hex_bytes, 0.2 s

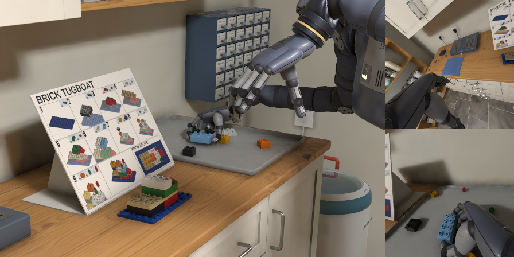R 39 568 1926, -31 71 -64, -90 0 44, 39, tips 15 10 117, 15 83 118, 6 45 63, -10 42 56, -22 42 51. L 133 261 1057, 0 100 0, 98 0 20, 96, tips 15 12 123, 21 -106 124, 4 -106 125, -13 -107 122, -28 -104 102. Camera 589, 1 27 96, 100 -2 0

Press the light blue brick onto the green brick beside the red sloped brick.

7D7803822800800800C03800800800800800800800800800800800800800800800800800800800800800000800800800800800800800800800800800800800800800
